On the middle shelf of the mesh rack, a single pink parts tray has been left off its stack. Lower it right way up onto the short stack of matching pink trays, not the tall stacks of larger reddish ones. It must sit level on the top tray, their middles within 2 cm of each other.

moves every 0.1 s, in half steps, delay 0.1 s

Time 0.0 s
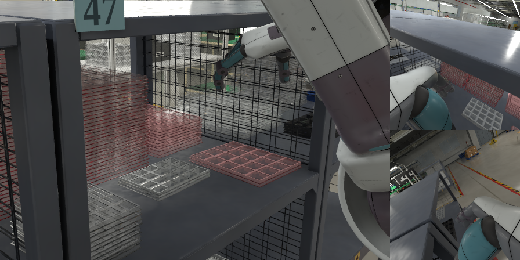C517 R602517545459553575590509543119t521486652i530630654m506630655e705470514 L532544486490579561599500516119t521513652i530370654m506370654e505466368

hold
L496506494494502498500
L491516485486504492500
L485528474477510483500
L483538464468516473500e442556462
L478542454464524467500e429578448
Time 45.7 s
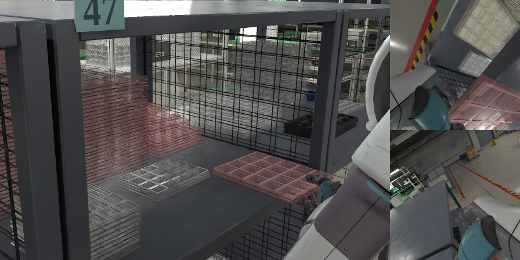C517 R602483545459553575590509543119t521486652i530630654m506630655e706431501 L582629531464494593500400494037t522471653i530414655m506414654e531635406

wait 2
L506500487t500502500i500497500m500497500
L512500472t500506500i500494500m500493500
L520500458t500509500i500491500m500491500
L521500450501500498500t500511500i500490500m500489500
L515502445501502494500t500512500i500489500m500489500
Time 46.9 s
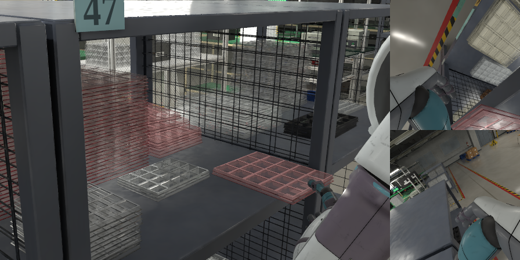C517 R602483545459553574590510543119t521486652i530630654m506630655e706431501 L574630508472506596466406496090t521497653i530387655m506386654e517631375

L410492442486506437500t500511500i500489500m500489500
L413486450484500436500t500511500i500489500m500489500
L418478458481494438500t500509499i500492499m500490500
L423466467480486439500t500506499i500495499m500494500
L431454479481480442500
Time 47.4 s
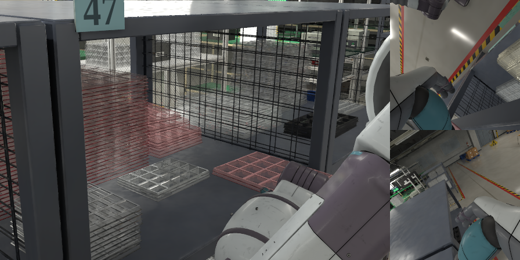C517 R602483545459553575590509543119t521486652i530630654m506630655e706431501 L554628496480532592424436505119t521512652i530371654m506371655e493606352

L438448493483476443500
L444444515482470445500
L445444533482466446500
L444448554483464449500
L439452572484462452500
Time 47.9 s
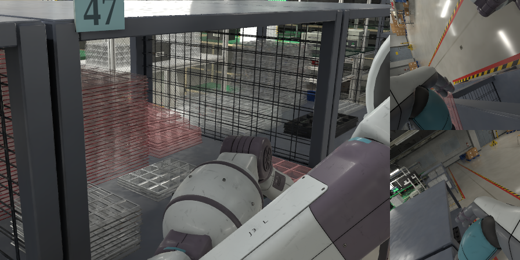C517 R602483545459553575590509543119t521486652i530630654m506630655e706431501 L539615497480558579402481488119t521514652i530370654m506370655e487599354

L440458585486458457500
L442464590486456461500
L446468595486456466500
L448472597487456468500
L449476600488452471500
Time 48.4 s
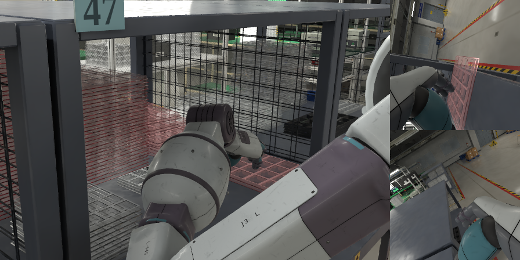C517 R602483545459553575590509542119t521486652i530630654m506630655e706431501 L523606520478577560413513452119t521514652i530370654m506370655e487604378

L450482601488450473500
L454484602491450475500
L456486603492448477500
L456488603493448480500
L456490603497448481500
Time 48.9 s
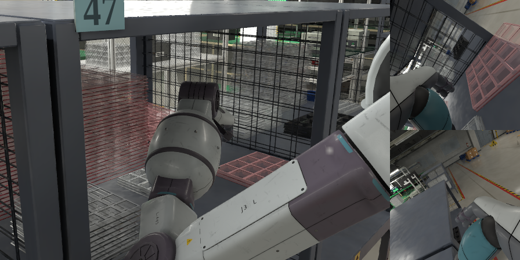C517 R602483545459553575590509542119t521486652i530630654m506630655e705431501 L510603546476588540448524418119t521514652i530370654m506370655e493607407

L456496603499448482500
L459500602500450485500e535490596
L457502601502452486500e513466586
L454504602504450485500e517466581
L453510600508450486500
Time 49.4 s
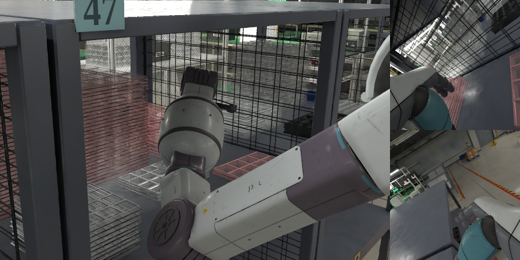C517 R602483545459553575590509542119t521486652i530630654m506630655e705431501 L499603573478594527495527404119t521514652i530370654m506370655e500602432

L456514597510452487500
L458520589514454488500
L460520579517456490500e551494563
L466522564516462494500e527484544
L472518551515470496500e504472532
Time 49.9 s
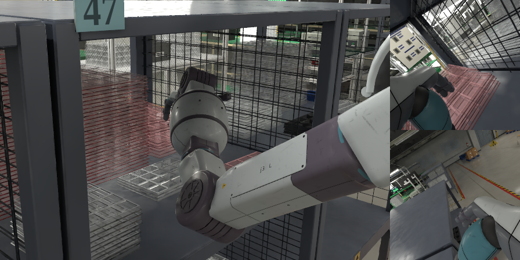C517 R602483545459553575590509542119t521486652i530630654m506630655e705431501 L487608598481594527542533415119t521514652i530370654m506370655e513598451

L478516536512478498500e498476521
L486510527509484499500e502486516
L494506515506492501500e503496508
hold
hold
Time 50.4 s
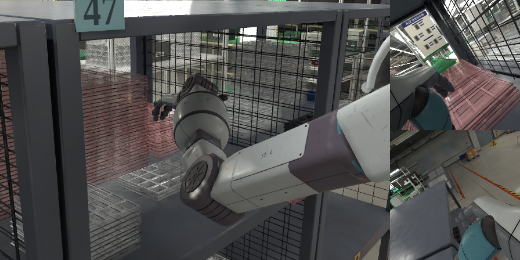C517 R602483545459553575590509543119t521486652i530630654m506630655e706431501 L483610604479593531553537423119t521514652i530370654m506370655e513594455

L501502498
hold
hold
L499502502
L497506503e491492501
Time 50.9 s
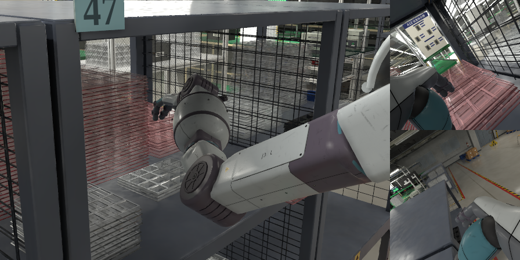C517 R602483545459553575590509543119t521486652i530630654m506630655e706431501 L483610604479593531552538423119t521514652i530370654m506370655e513595455

L494508504e487488499
L492510503e487486499
L496510505e489488500
L498510504e494494499
L499510502
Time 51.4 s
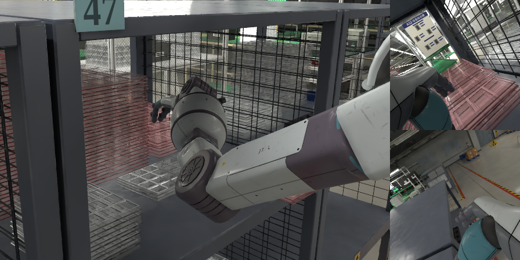C517 R602483545459553575590509543119t521486652i530630654m506630655e706431501 L482613605479593531552538423119t521514652i530370654m506370655e510592455

L500508500
L500510500
L500510500
L500510500
L500510500
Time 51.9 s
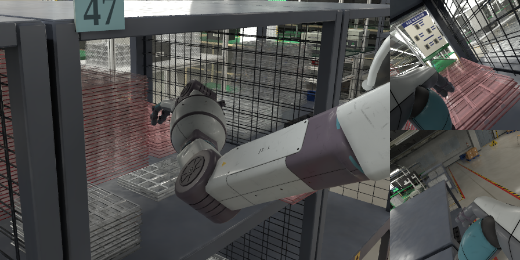C517 R602483545459553575590509543119t521486652i530630654m506630655e706431501 L482615605479593531552538423119t521514652i530370654m506370655e511593454

L500510500
L500500500
hold
hold
hold
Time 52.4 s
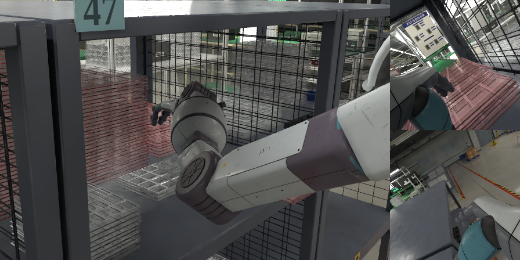C517 R602483545459553575590509543119t521486652i530630654m506630655e706431501 L482615605479592531552538424119t521514652i530370653m506369654e511593454

L500500500
Lm500501500
L500500500
L507500494
L514502488
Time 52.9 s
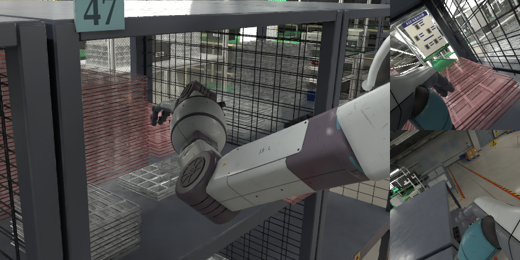C517 R602483545459553575590509543119t521486652i530630654m506630655e706431501 L483615605479593531552538423119t521514652i530370653m506370654e511593454

L520502483
L524500480
L525500478
L525502478
L525502478
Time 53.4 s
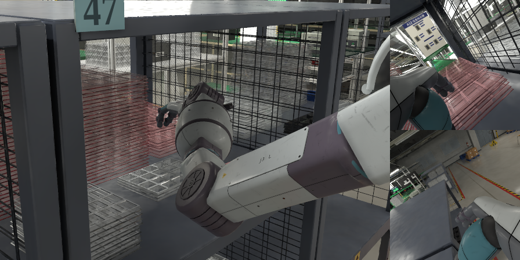C517 R602483545459553575590509543119t521486652i530630654m506630655e706431501 L489615599479593531552538423119t521514652i530370653m506370654e511598449

L524500480
L520500483e496510485
L517500486e494506489
L511498489
L507498494
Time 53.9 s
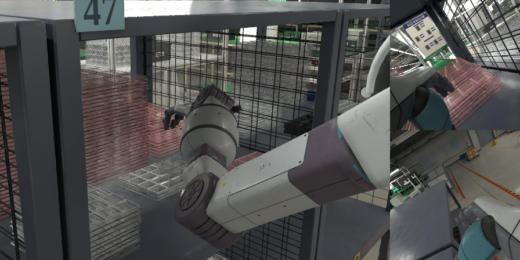C517 R602483545459553575590509543119t521486652i530630654m506630655e706431501 L494615595479593531552538423119t521514652i530370653m506370654e510601446

hold
hold
L499500502
L494496508502498501500
L486494518505494504500
L478492525505492504500
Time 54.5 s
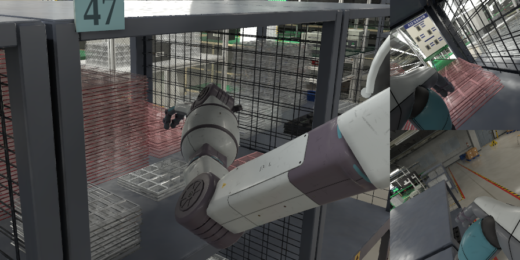C517 R602483545459553575590509543119t521486652i530630654m506630655e706431501 L492614597477592532554540426119t521514652i530370653m506370654e511601447

L471492531505494504500
L468492534
L467498532502498501500
L472502525e493472517
L480508517502500501500e485474509
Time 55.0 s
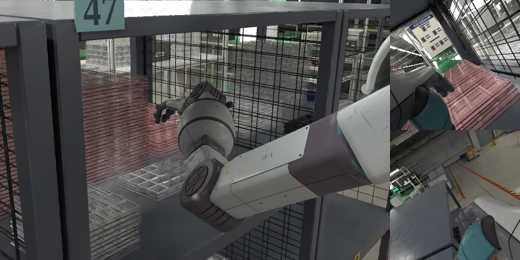C517 R602483545459553575590509543119t521486652i530630654m506630655e706431501 L484614605475591533555542428119t521514652i530370653m506370654e512595454

L487510510e486480503
L493510506e489488500
L497506503e494492499
hold
hold
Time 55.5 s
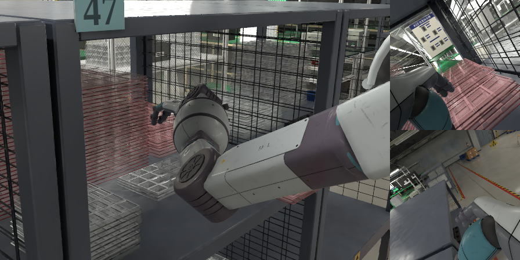C517 R602483545459553575590509543119t521486652i530630654m506630655e706431501 L483615607475591534555542428119t521514652i530370653m506370654e510591454

hold
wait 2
L500504500
hold
hold
L500502500
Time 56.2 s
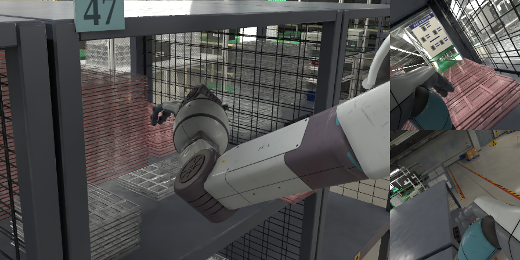C517 R602483545459553575590509543119t521486652i530630654m506630655e706431501 L483616606475591534555542428119t521514652i530370653m506370654e510592454

L500504500
hold
hold
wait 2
L500504500
hold
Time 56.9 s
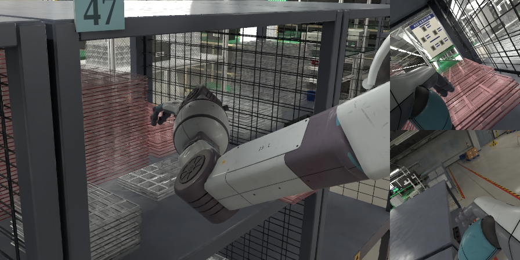C517 R602483545459553575590509543119t521486652i530630654m506630655e706431501 L483616606474590534555543428119t521514652i530370653m506369654e510592454

L500506500
hold
hold
L500504500
L503506497
L507506494i499501500m500502501
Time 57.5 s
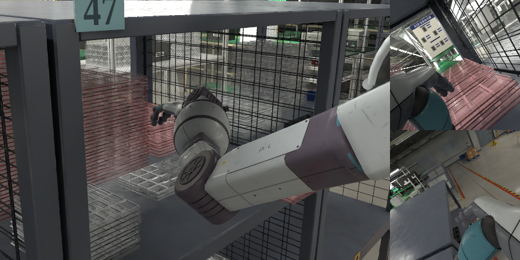C517 R602483545459553575590509543119t521486652i530630654m506630655e706431501 L483617606474590534555543428119t521514652i530369653m506368654e510593454

L508504491
L510504491
L508506492i500502501m500504501
Lm501505501
Li501503501
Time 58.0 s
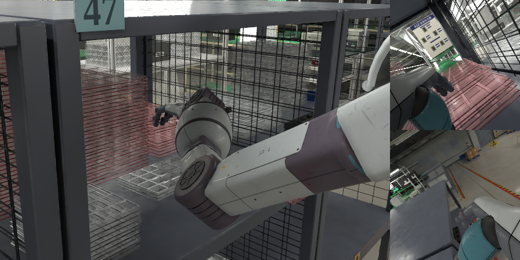C517 R602483545459553575590509543119t521486652i530630654m506630655e706431501 L485617604474590535554543428119t521514652i529369653m506367654e510594452

Lm501506501
Lm500507501
Li500503501m500507501
L502508501m500507501
L502510501i500503501m500508501
L501512498
L501512498
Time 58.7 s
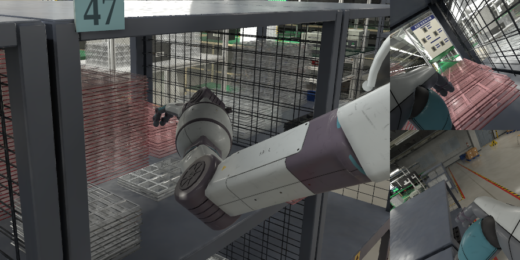C517 R602483545459553575590509543119t521486652i530630654m506630655e706431501 L485617604474590535554544428119t521514652i530370653m506368654e510595452

L500514500i500504501m500509501
Li500506501
Li500507502m500510502
L500514500i500508502m500510502
L503516499i500510503
L503516497i500511503m500511502
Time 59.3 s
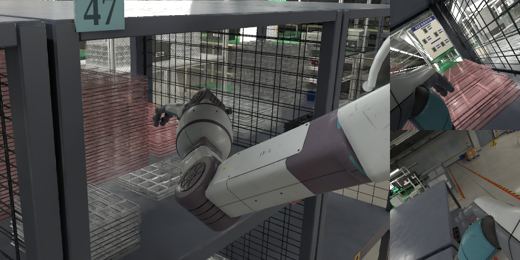C517 R602483545459553575590509543119t521486652i530630654m506630655e706431501 L485617605473589536554545429119t521514652i530371653m506368654e510595452

L504516495i500512503
L505516493i500513503
L507516494i500514503
Li500515503m501510501
Li500515503
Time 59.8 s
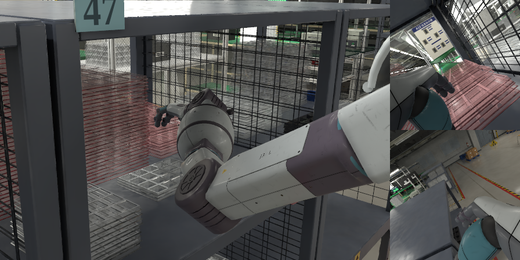C517 R602483545459553575590509543119t521486652i530630654m506630655e705431501 L486617603473589536554545429119t521514652i530374654m505371655e510596451

Li500515503
Li500513503
hold
L501518498t500498501i500511503m500506501
L501508498t500495501i500508501m500506500
L501498498t500492501i500510500m500509500
L501492503493498495500t500490501i500511500m500511500
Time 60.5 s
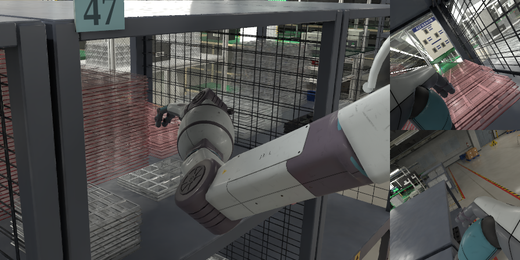C517 R602483545459553575590509543119t521486652i530630654m506630655e706431501 L486616603473590536554544429113t521510652i530378655m506376654e510596451

L499490506493496495500t500488501i500510500m500512500
L500494511492496494500i500504500m500505500e498474521
L497498512493496495500i500503500m500505500e492468523
L496500514493494495500t500498498m500504500e494466524
L493502517493494495500t500498500i500507500m500506500e498466525
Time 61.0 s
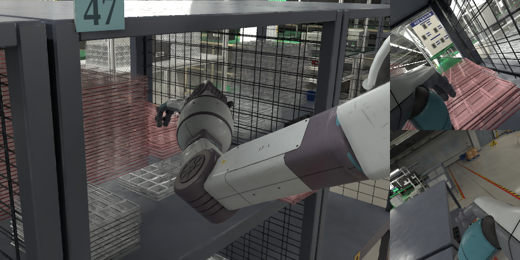C517 R602483545459553575590509543119t521486652i530630654m506630655e706431501 L486614605475592530559539429091t521498654i530387655m506385654e509589456

L494506515493496495500t500485501i500513500m500509500e499470522
L493510512t500500499i500499500m500501501e497474516
L495516507497498497500t500503499e494480508
L497520503i501493500e494488504
Li501496500e497494503
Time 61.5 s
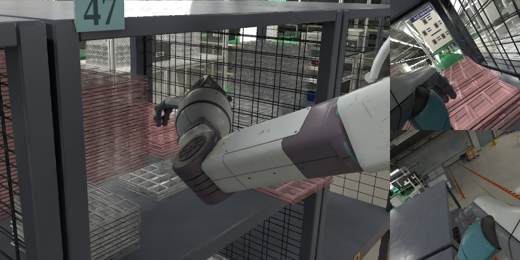C517 R602483544459553575590509543119t521486652i530630654m506630655e706431501 L485613608475593528561537430087t521495653i529389655m506388654e508583459

Li500499500m500500502
Li500501500
hold
L497516503494500498500t500502500i500499500m501500501
L497510503496498500500i500498500m501500501e501490509
L501504503494494504500t500502500e499480513
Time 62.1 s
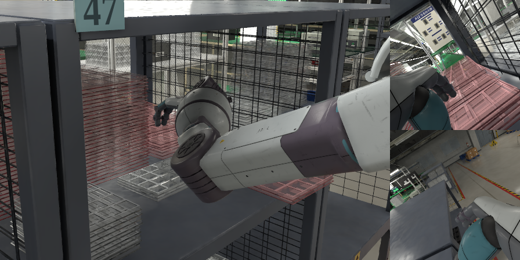C517 R602483544459553575590509543119t521486652i530630654m506630655e706431501 L485614608474593528561538430092t521497653i530386655m506384654e508582459

L505502504493488512500m500501501e501468522
L508502508491484520500e510462533
L510504507491482527500e518460538
L512506507493482527500e526460541
L510508507494486524500m500500499e527462540
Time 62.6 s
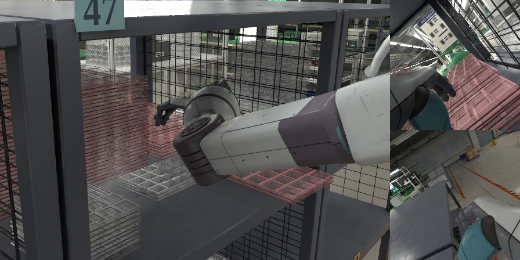C517 R602483545459553575590509542119t521486652i530630654m506630655e706431501 L486614608456588518562545436094t521499653i530385655m506385655e511573467

L507510505494488519500e524468534
L504510502495492511500e518476525
L502508501498496506500e511484515
L498506499e503490508
L500506500i500502500e501498503
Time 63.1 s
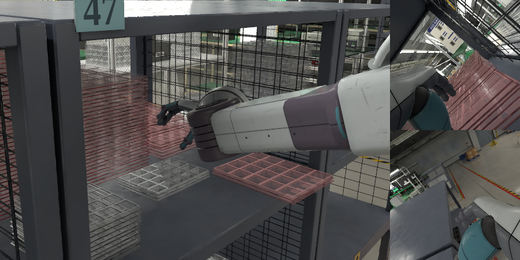C517 R602483545459553575590509542119t521486652i530630654m506630655e706431501 L486616609444582512561551439094t521499653i530384654m506385654e514568473

hold
hold
Li500503501
Li500504501
hold
hold
Li501504501
hold
L498506499i501505501
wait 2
L501506498501500503500t500497500i500501500m500502500
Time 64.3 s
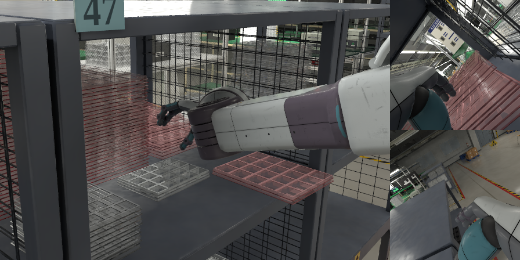C517 R602483545459553575590509543119t521486652i530630654m506630655e706431501 L486616609443581512561552439094t521499653i530384655m506385654e514568473

L503506497505502504500t500494500i500499500m500505500
L503506497508504506500t500494500
L502504496510504507500t500494500m500505500
L502502496507502505500m500505500
Lt500495500i500503500m500501500
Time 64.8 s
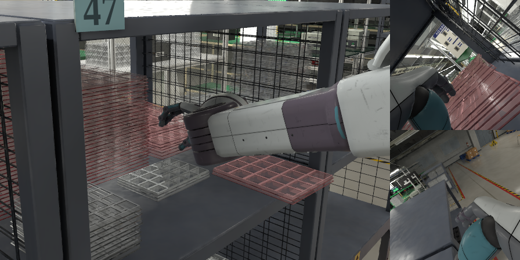C517 R602483545459553575590509543119t521486652i530630654m506630655e706431501 L487617608440577519557558442085t521492653i530383655m506392654e512570470

Lt500492501i500506501m500502500
Lt500491501i500507501m500502500
Lt501493500i500505500
Lt501497500i500503500
Lt501497500
Lt500496500i500503500m500502500
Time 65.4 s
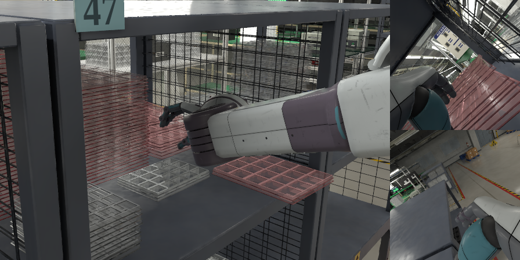C517 R602483545459553575590509543119t521486652i530630654m506630655e706431501 L487616608439577519556559442076t521487654i530388655m506394655e512570470

L500504500
L500506500
Li500503500m500503500
hold
L497506501
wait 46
Lm500503499
hold
hold
hold
Li500504500
hold
hold
hold
hold
hold
hold
hold
Li500503501m500495500
Lm500492501
hold
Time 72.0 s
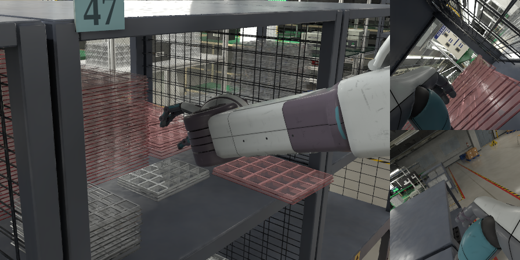C517 R602483545459553575590509543119t521486652i530630654m506630655e706431501 L487617608439577519556559442078t521486653i529387655m506388655e512571470

Lm500492500
Lm500492500
Lm500492500
Li500504500m500492499
Lm500492499
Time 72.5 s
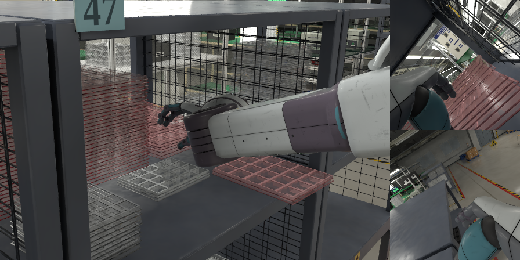C517 R602483545459553575590509543119t521486652i530630654m506630655e706431501 L487617608439577519556559442084t520486653i529388655m506376654e512571470

Lm500492499
Lm500492499
Lm500492499
Lm500492499
Lm500492499
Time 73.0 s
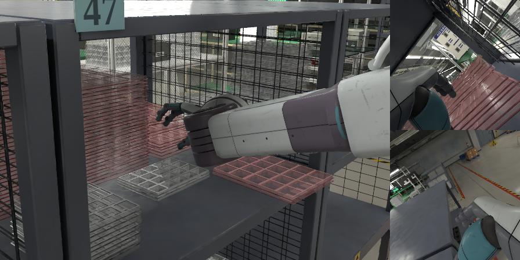C517 R602483545459553575590509543119t521486652i530630654m506630655e706431501 L487617608439577519556559442090t520486653i529388655m506365653e512571470

L497506501m500494499
L497508501m500495499
Lm500496500
L497508501m500496500
L497508501i501505501m500497500
hold
Lt501497500i501504501
Lt503486500i500504500
hold
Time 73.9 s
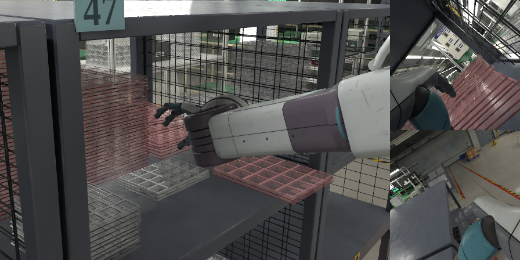C517 R602483545459553575590509543119t521486652i530630654m506630655e706431501 L487617608439577519556559442093t520484654i530386655m506355652e513571470

Lt502488500i500505500
Lt501494500i500508501
hold
Li501508501
Lt501494500i501507501
Lt501493500
Lt501492500
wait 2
Lt500493499
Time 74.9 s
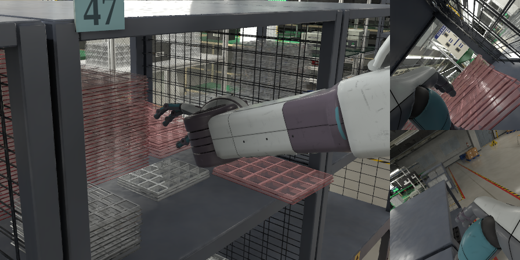C517 R602483545459553575590509543119t521486652i530630654m506630655e706431501 L487617608439577519556559442088t522478655i530384655m506355652e513571470

Li500507501
L500506500500500500500
Li501507500
L503506499501500503500
L503508497503500503500t500495500i501507501
L505508498503500503500i500505501
L505508498501502503500t501496500
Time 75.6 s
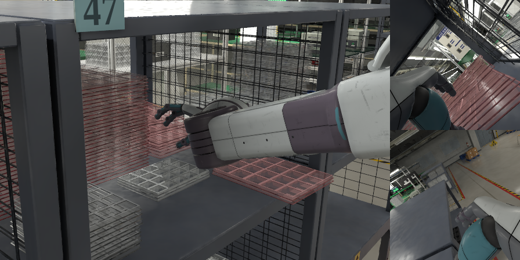C517 R602483545459553575590509543119t521486652i530630654m506630655e706431501 L488618608437575521555562444086t521475654i530384654m506355652e513572469

L505508498501502503500
L503508497503500503500i500505501
L505508498503500503500t501499500i501504500
L506508496503500503500
L506508496503500503500t501501501i501503501
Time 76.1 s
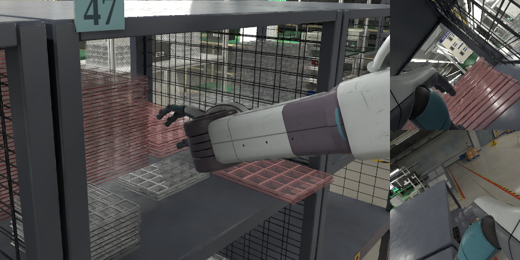C517 R602483545459553575590509543119t521486652i530630654m506630655e706431501 L489618607435572524552566446083t521472654i530383654m506355652e512574468

L506508496501500503500t501502501i500502501
L506506496501500503500
L505506498503500503500t503488498i499510501
L505506498503500503500
L506506496503500503500
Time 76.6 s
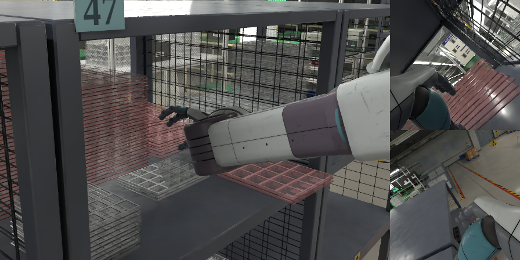C517 R602483545459553575590509543119t521486652i530630654m506630655e706431501 L490619606433569525551568448079t523468654i530382654m506355652e513575468

L504508495503500503500t501494499
L503508497502500505500t501495500e498498499
L503508497t501495500e500498500
L503506497501500503500t501495499e501502498
L503506497501500503500
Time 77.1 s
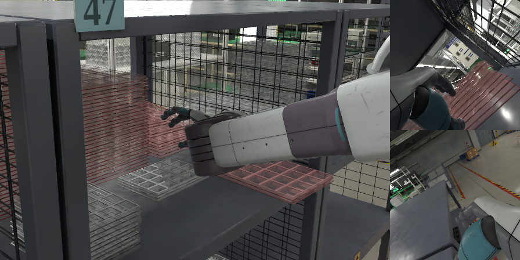C517 R602483545459553575590509543119t521486652i530630654m506630655e706431501 L492619605430566527548572450070t525460654i529383654m506355652e513576468

L503508499501500503500t501496499i501507501
L502506501
Lt501497500
hold
L500504500t501497500
Li501507501
L500504500499502497500i501506501
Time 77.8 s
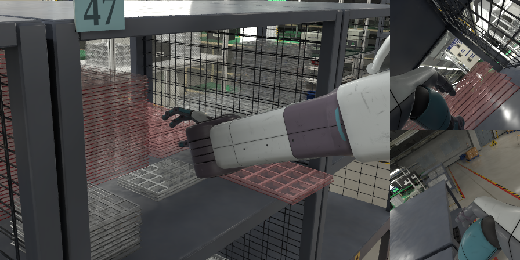C517 R602483545459553575590509543119t521486652i530630654m506630655e706431501 L492620605429564528547573451068t525457653i530383655m506355652e513576468

L500496496500508496500
L498488490501516494500i501506501
L495482487502524490500t502490497i499508500
L490480487504528486500t502490497i499506500
L489480489504530485500m500499500e435482444
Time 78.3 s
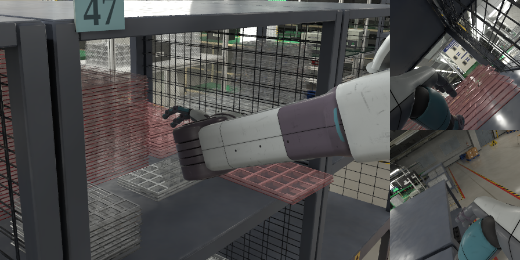C517 R602483545459553575590510543119t521486652i530630654m506630655e706431501 L492617603439569539544571445056t527449651i530391655m506355652e502575458

L489482491506530485500t501495499e440480446
L490484493506526487500
L493486497502520490500
L496492498501512494500
hold
